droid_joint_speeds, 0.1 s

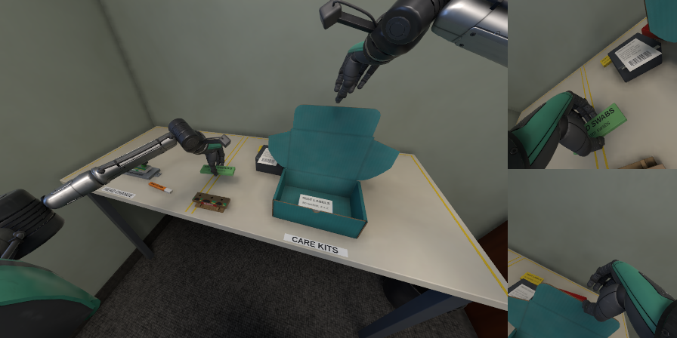R joints 104 27 -70 88 50 -76 62, 649 -26 1168, 34 18 -92, 94 -2 34, 26, tips 15 26 124, 21 67 126, 4 68 125, -13 68 122, -28 70 109. L joints 56 65 -45 104 50 -68 41, 577 332 910, 3 0 -100, -99 -12 -3, 35, tips 15 -17 125, 20 -67 125, 4 -66 125, -13 -65 122, -28 -63 110. Torso joints 226. Base. Head 19 30. Camera 150 29 1288, 74 28 -62, 32 -95 -5

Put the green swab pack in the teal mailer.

[0.00, 0.00, 0.00, 0.00, 0.00, 0.00, 0.00, 0.73, 0.000, 0.000, 0.000, 0.000, 0.000, 0.000, 0.000, 0.000, 0.000, 0.000, 0.000, 0.000, 0.000, 0.000, 0.000, 0.27, -0.55, -0.10, 0.23, -0.28, -0.62, 0.33, 0.79, 0.000, 0.000, 0.000, 0.000, 0.000, 0.000, 0.000, 0.000, 0.000, 0.000, 0.000, 0.000, 0.000, 0.000, 0.000, 0.000, 0.000, 0.000, 0.00, 0.00, 0.00]
